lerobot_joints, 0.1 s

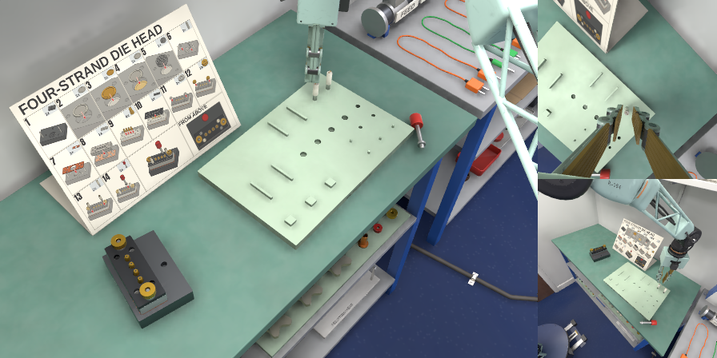R joints 26 59 63 0 57 117, 932 -440 114, 0 0 -100, 60 -80 0, 25. Torso joints 148. Camera 294 377 1041, 42 -44 -79, -72 -69 0
{"j1.pos": 26.1, "j2.pos": 59.5, "j3.pos": 63.1, "j4.pos": 0.1, "j5.pos": 57.2, "j6.pos": 116.7, "grip.pos": 14, "t1.pos": 147.7}

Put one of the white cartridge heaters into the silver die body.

{"j1.pos": 26.1, "j2.pos": 59.8, "j3.pos": 63.5, "j4.pos": 0.1, "j5.pos": 56.5, "j6.pos": 116.7, "grip.pos": 14, "t1.pos": 147.7}
